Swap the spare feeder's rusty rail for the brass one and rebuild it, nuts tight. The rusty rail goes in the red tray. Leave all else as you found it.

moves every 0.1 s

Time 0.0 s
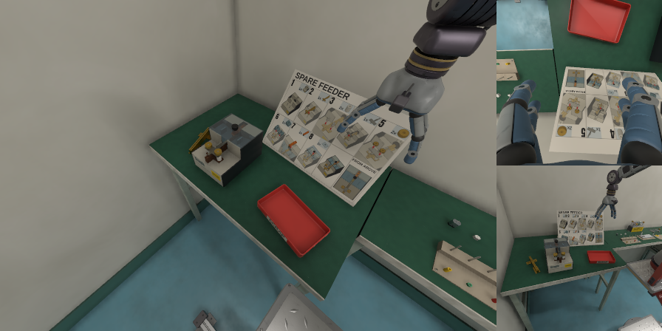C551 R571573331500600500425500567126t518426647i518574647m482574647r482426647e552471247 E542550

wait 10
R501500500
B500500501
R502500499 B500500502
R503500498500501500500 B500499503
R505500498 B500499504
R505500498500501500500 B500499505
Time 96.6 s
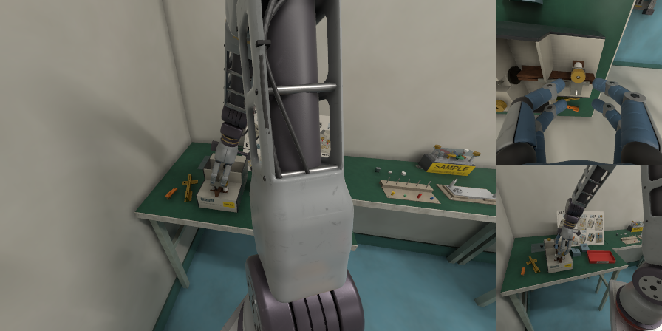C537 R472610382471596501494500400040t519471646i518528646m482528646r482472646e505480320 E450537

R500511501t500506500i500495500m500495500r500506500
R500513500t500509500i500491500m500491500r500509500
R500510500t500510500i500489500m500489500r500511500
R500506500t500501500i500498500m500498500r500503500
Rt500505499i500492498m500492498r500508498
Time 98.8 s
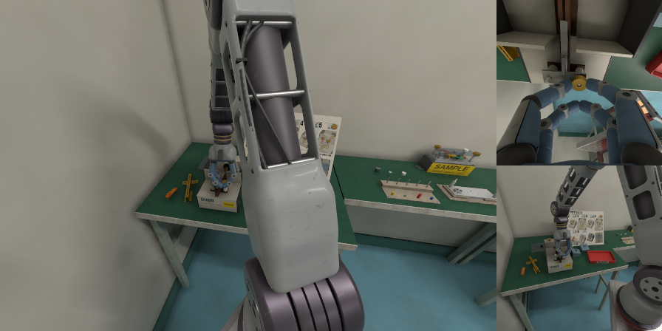C537 R476615378500596471600501505017t518483646i518517646m482506642r482494642e497489333 E450537

R506500502500442500500t500513495i500480492m500493497r500507497
R505500503500441500500i500481493
R505500504500441500500t500513495i500482493m500494497r500506497
R504500504501442500500
R503500505501442500500t500513495i500483493m500495497r500505497
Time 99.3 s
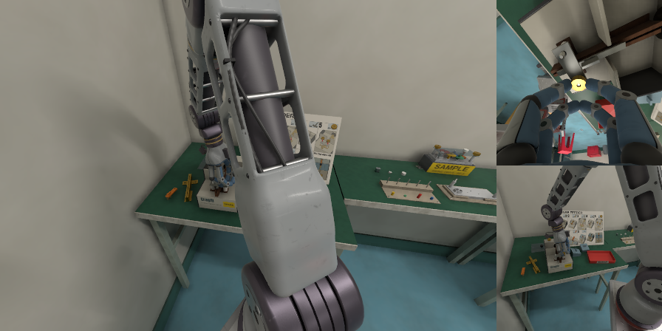C537 R479615380525596486547500588018t518483647i518517646m482506643r482494643e491488330 E450537

R502500506500442500500t500512495i500484494m500495498r500505498
R501500507500441500500
R500500507500441500500
R498500506501442500500t500514495
R497500505501442500500
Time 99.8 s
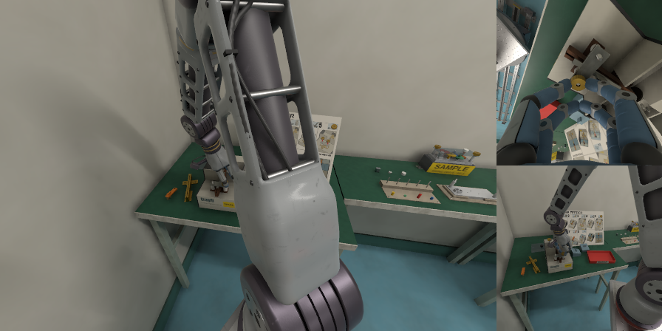C537 R479615384524596515448500585018t519482647i518516646m482506643r482494643e491484322 E450537

R496500504500442500500i500483493m500494497r500506497
R496500504500443500500
R496500503500450500500
R496500501500458500500t500512495i500484494m500495498r500505498
R496500501500463500500
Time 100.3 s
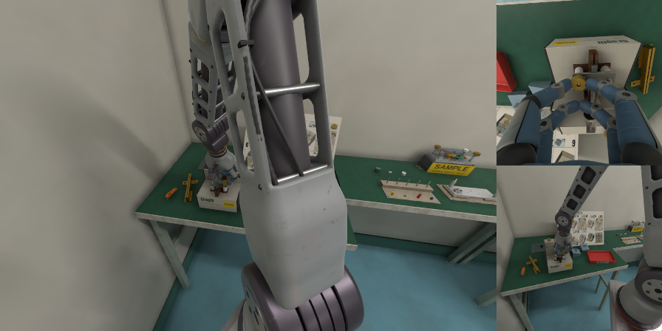C537 R476615386504596529401500513018t519483647i518517646m482506643r482494643e496480316 E450537

R497500501501467500500
R497500500501471500500
R497500500500474500500
R497500500500474500500
R497500499500474500500
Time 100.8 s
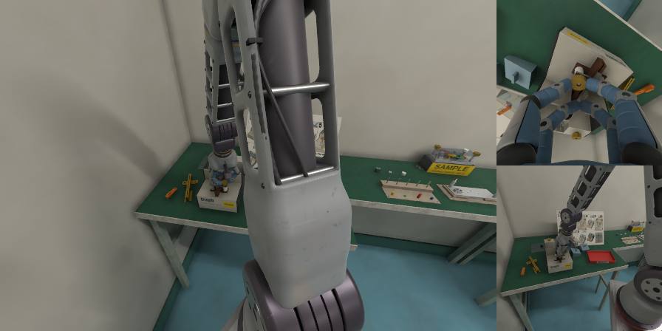C537 R475615386490596528406501465018t519483646i518517646m482506643r482494643e500479316 E450537

R498500499500474500500
R498500499500473500500
R498500499500472500500i500482493
R497500498500472500500
R497500498500470500500
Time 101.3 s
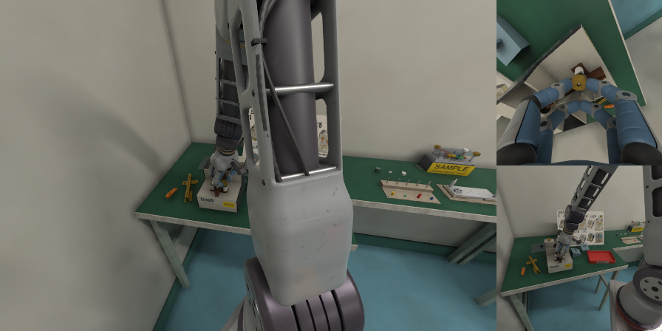C537 R473615385479596520433501426018t519483646i518517647m482506643r482494643e502480317 E450537

R498500498500467500500
R499500498500475500500
R499500499500488500500
hold
hold
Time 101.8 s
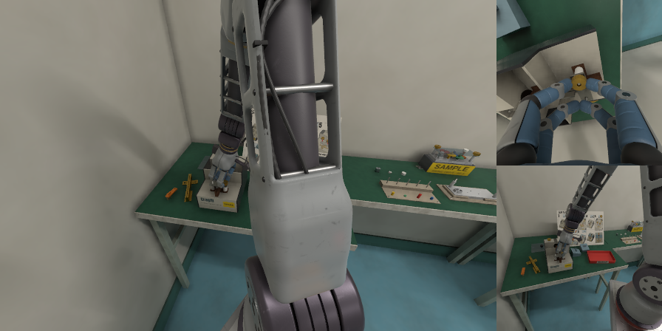C537 R472615384474596513456501410018t519483646i518517647m482506643r482494643e503480320 E450537

R500500501500504500500t500510496i500484494
R500499501500509500500t500504499i500493498m500498499r500502499
R501497502500521500500t500499500i500500501m500501500r500499500
R502496503500531500500i500501500
R502496503500533500500m500501500r500499500
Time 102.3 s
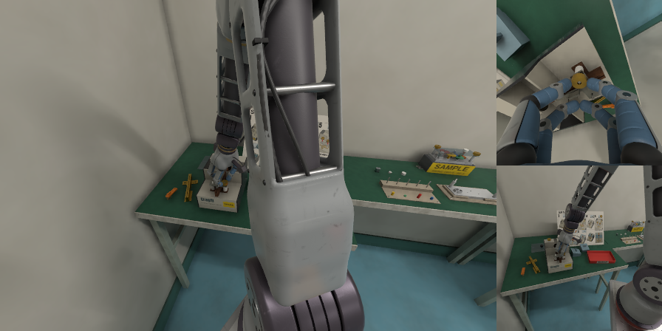C537 R473614385479596521429500429021t519482646i518519647m482508643r482493643e503479317 E450537

R502498501500530500500t500499500i500500499m500501500r500499500
R503499501500528500500t500498500i500502500m500502500r500498500
R503500501500527500500t500497500i500503500m500508501r500492501
R503500502500527500500m500510503r500490503
R502500501500528500500m500510503r500490503
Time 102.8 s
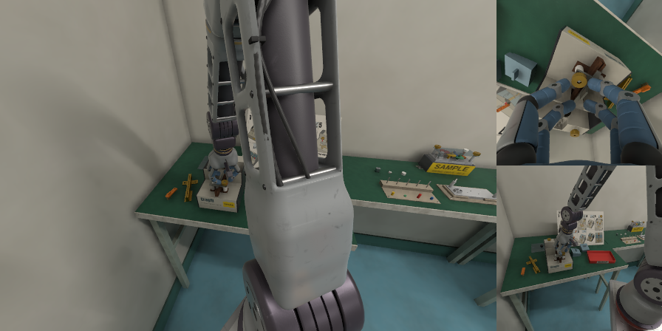C537 R475613386491596528404500471026t519479646i518521647m482516645r482484645e501479314 E450537

R502500500500528500500
R503500500500528500500m500504501r500496501
R503500501500528500500
R504500500500533499500
R504500499500539499500
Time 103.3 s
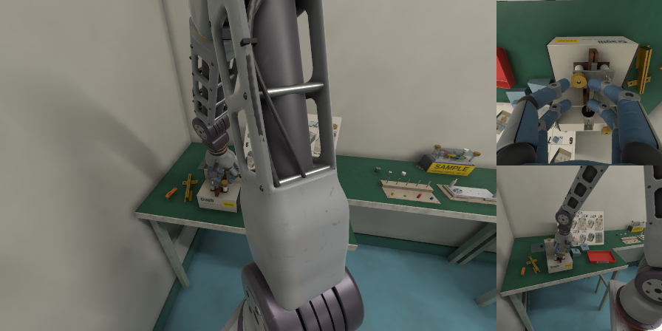C537 R477613386507596528403500523026t519479646i518521647m482521646r482479646e497479315 E450537

R505500499500544500500r500499500
R504500498500551500500
R504500496500557500500
R503500495500561500500t499500500
R503501494500562500500
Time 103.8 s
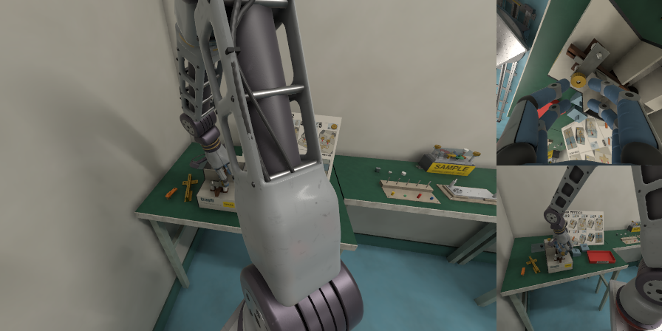C537 R480613384527596511463500593026t518479646i518521647m482521646r482478646e492483320 E450537

R502501494500562500500
R500500494500562500500
R499500494500562500500
R498500494500562500500
R496501495500562500500
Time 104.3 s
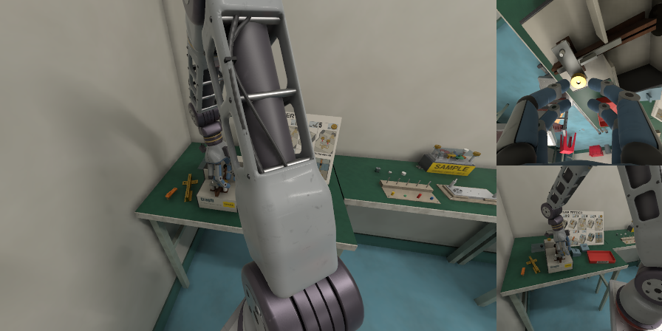C537 R479613380521596481566500575026t518479646i518521647m482521646r482478646e492487328 E450537

R495500496499562500500
R494500498499561500500
R494500499500561500500
R494500500500562500500
R495500501500562500500
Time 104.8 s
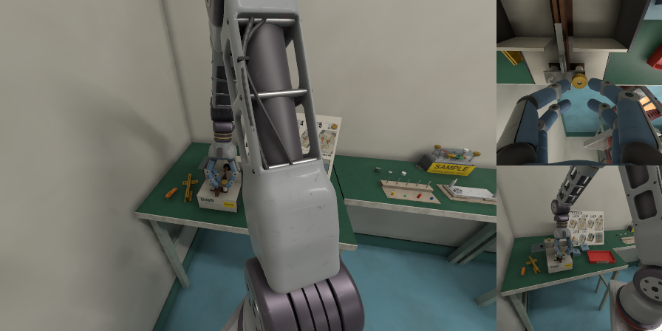C537 R475614379492596472597501475026t518479646i518521647m482521646r482478646e498488332 E450537

R495500502500562500500
R495500503500561500500
R496500504500561500500
R497501505500560500500
R498503505501553500500
